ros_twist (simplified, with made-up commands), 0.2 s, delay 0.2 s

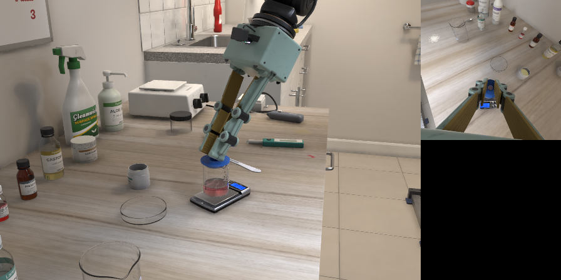R 841 292 117, 35 41 -84, 76 -65 0, 21. Camera 640 1021 404, 26 -90 -34, -96 -27 -1

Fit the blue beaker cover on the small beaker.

twist: {linear: {x: 0.000, y: 0.000, z: 0.000}, angular: {x: 0.00, y: 0.00, z: 0.00}}
gripper: {position: 0.040}
